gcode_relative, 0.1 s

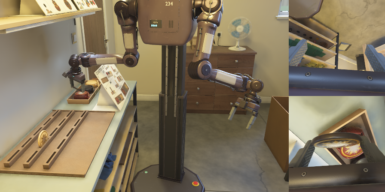R 40 -624 131, -20 -17 -96, -15 -97 20, 86. L 86 411 70, 35 -29 -89, 64 77 0, 110. Base. Camera 1356 374 696, -87 -34 -37, -36 93 -2

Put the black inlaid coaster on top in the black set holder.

T1 G91 G1 X-23.5 Y-7.6 Z-3.8 A1.4 B1.8 C2.5 S76.4
